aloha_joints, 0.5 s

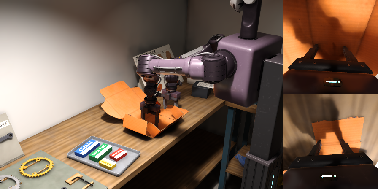R joints 82 14 -116 61 -61 6 44, 554 -113 865, 0 1 -100, -99 -12 0, 64. L joints 83 17 -117 72 -60 2 62, 518 107 865, 0 0 -100, -100 -9 0, 84. Torso joints 834. Base. Camera -601 1311 1770, 64 -65 -41, -71 -70 1
[1.447, 0.304, -2.040, 1.259, -1.055, 0.033, 1.084, 0.77, 1.427, 0.249, -2.030, 1.070, -1.061, 0.108, 0.762, 0.58, 0.834, 0.000, 0.000, 0.000]

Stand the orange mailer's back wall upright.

[1.430, 0.296, -2.048, 1.237, -1.039, 0.033, 1.075, 0.77, 1.492, 0.278, -1.985, 1.126, -1.137, 0.109, 0.810, 0.22, 0.832, 0.000, 0.000, 0.000]
